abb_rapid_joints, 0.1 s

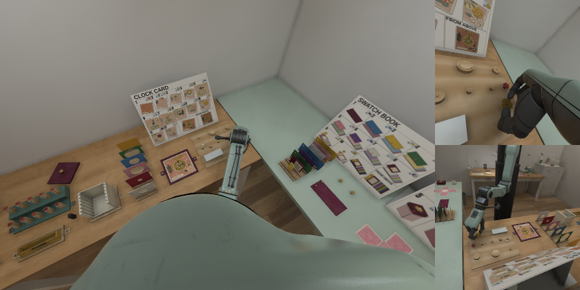R joints 30 12 95 -1 -68 6, 600 -284 28, 5 2 -100, 82 -57 3, 14, tips 22 33 129, 24 79 131, 8 54 78, -14 50 69. Torso joints 664. Base. Camera 98 -22 832, 53 -16 -83, -30 -96 0
MoveAbsJ [30.5,12.1,94.9,-0.9,-68.0,5.5], vmax, fine, tool0;
g_MoveTo 14.0;
Set_thumb [22.4,33.0,128.7];
Set_index [23.7,78.6,130.5];
Set_middle [7.8,53.7,77.6];
Set_ring [-14.1,50.4,68.8];
Set_torso [664.1];
Set_base [0.0,0.0,0.0];

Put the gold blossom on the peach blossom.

MoveAbsJ [28.6,7.3,101.9,-2.2,-65.2,8.3], vmax, fine, tool0;
g_MoveTo 9.6;
Set_thumb [21.9,34.8,127.4];
Set_index [23.9,75.0,128.8];
Set_middle [7.8,53.3,77.9];
Set_ring [-13.7,50.0,69.6];
